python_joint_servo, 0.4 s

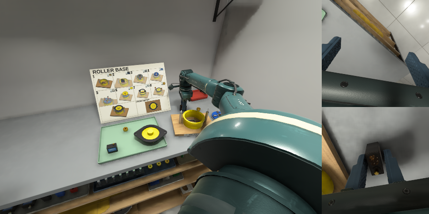R joints 63 66 -62 42 -99 84 -73, 435 -659 26, -1 0 -100, 72 -69 0, 29. L joints 104 25 -70 89 -77 115 -111, 443 98 323, 0 0 -100, 0 100 0, 110. Torso joints 350. Base. Head -48 35. Camera 89 -66 495, 55 -61 -57, -74 -67 0
right.servo_j([1.095, 1.160, -1.080, 0.728, -1.734, 1.471, -1.275])
right.gripper.move(0.029)
left.servo_j([1.811, 0.439, -1.229, 1.557, -1.337, 2.009, -1.933])
left.gripper.move(0.110)
torso.move(0.350)
base.move(0.000, 0.000, 0.000)
head.move(-0.835, 0.609)

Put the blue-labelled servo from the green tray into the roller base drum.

right.servo_j([1.130, 1.182, -1.077, 0.762, -1.746, 1.514, -1.261])
right.gripper.move(0.040)
left.servo_j([1.812, 0.440, -1.229, 1.559, -1.336, 2.009, -1.933])
